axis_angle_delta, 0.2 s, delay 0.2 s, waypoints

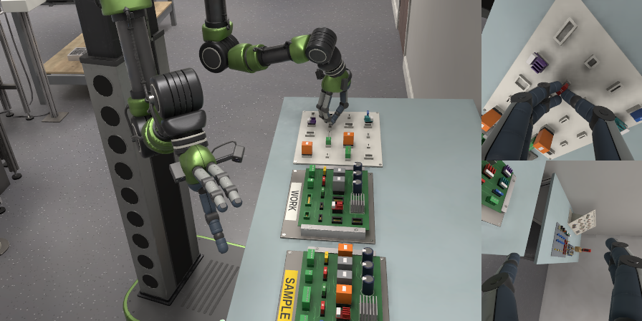R 460 -582 257, 67 -62 -41, 30 -28 91, 126, tips 0 -75 146, 12 74 147, -12 74 147. L 424 197 29, -8 -14 -99, 61 77 -16, 0, tips 0 8 145, 12 -9 148, -12 -7 146. Base. Camera 775 -1138 787, -37 75 -54, 91 40 -8

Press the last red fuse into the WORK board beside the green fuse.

right position: 0.0 0.0 0.0; rotation: 0.72 -0.69 0.00 0.1; index: 0.0 0.0 0.0; middle: 0.0 0.0 0.0
left position: 0.8 -3.2 2.6; rotation: -0.04 -0.14 -0.99 0.6; thumb: 0.0 -0.3 -0.1; index: 0.0 0.5 -0.2; middle: 0.0 0.0 0.0
base: 0.0 0.0 0.0
